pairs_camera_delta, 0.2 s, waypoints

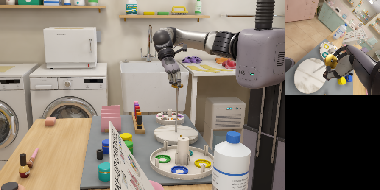R 131 -29 1186, 20 94 26, 9 25 -97, 25, tips 13 14 91, 13 65 91, 5 37 53, -9 36 47. Base. Camera 486, 1 -97 -26

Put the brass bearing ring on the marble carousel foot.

position x=+0 y=+3 z=+1 rotation rx=+0.2 ry=+0.4 rz=-1.5 grip=-14 thumb thumb_x=+1 thumb_y=+12 thumb_z=-3 index index_x=+1 index_y=-12 index_z=-4 middle middle_x=+0 middle_y=+0 middle_z=+0 ring ring_x=+0 ring_y=+0 ring_z=+0 | base forward=+0 left=+0 turn_left=+0.0
